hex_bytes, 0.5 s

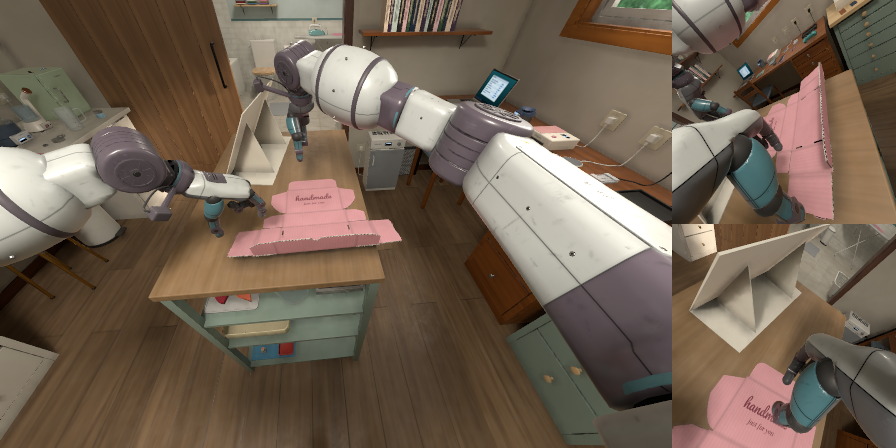R -117 371 676, 4 94 -35, -10 35 93, 15, tips 23 33 151, 24 82 146, 9 54 88. L -242 407 406, -7 99 13, -80 2 -60, 62, tips 22 0 153, 21 -110 155, 9 -55 93. Base. Head -6 46. Camera 524, 0 72 70, 100 0 0

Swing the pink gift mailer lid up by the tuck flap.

801A728298C67FA804DF37FA7DB7F97F38337FE8008027A863497C9477E27F1D857FA7F57CF805800800800800800800800800800800800
